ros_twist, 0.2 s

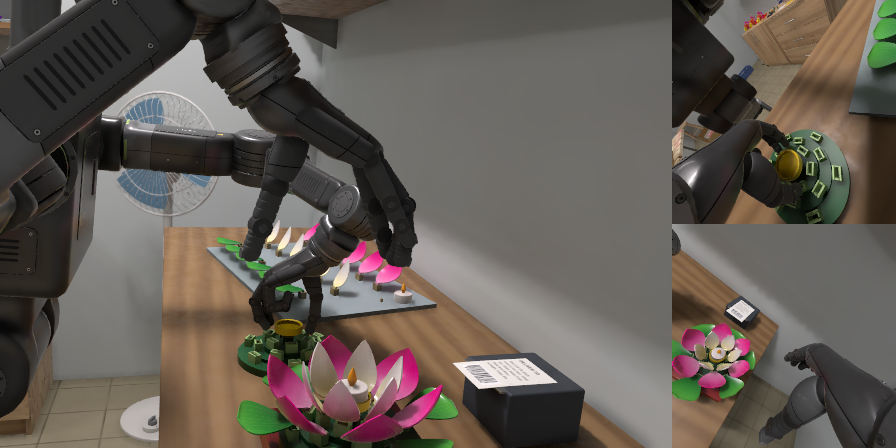R 329 -462 302, 0 0 -100, 100 0 0, 96, tips 15 -12 123, 21 106 124, 4 106 125, -13 107 122, -28 104 102. L 391 -20 61, 0 1 -100, 88 -47 0, 55, tips 15 -12 124, 24 -82 126, 6 -82 125, -10 -41 65, -22 -40 58. Base. Camera 209 -941 425, 26 94 -21, 97 -25 6

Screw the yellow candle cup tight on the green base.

right_twist: {linear: {x: 0.000, y: 0.000, z: 0.000}, angular: {x: 0.00, y: 0.00, z: 0.00}}
right_gripper: {position: 0.096}
right_thumb: {thumb_x: 0.000, thumb_y: 0.000, thumb_z: 0.000}
right_index: {index_x: 0.000, index_y: 0.000, index_z: 0.000}
right_middle: {middle_x: 0.000, middle_y: 0.000, middle_z: 0.000}
right_ring: {ring_x: 0.000, ring_y: 0.000, ring_z: 0.000}
right_little: {little_x: 0.000, little_y: 0.000, little_z: 0.000}
left_twist: {linear: {x: 0.000, y: -0.002, z: 0.001}, angular: {x: -0.03, y: 0.00, z: 2.16}}
left_gripper: {position: 0.055}
left_thumb: {thumb_x: 0.000, thumb_y: 0.000, thumb_z: 0.000}
left_index: {index_x: 0.000, index_y: 0.000, index_z: 0.000}
left_middle: {middle_x: 0.000, middle_y: 0.000, middle_z: 0.000}
left_ring: {ring_x: 0.000, ring_y: 0.005, ring_z: 0.001}
left_little: {little_x: 0.000, little_y: 0.000, little_z: 0.000}
cmd_vel: {linear: {x: 0.000, y: 0.000}, angular: {z: 0.00}}
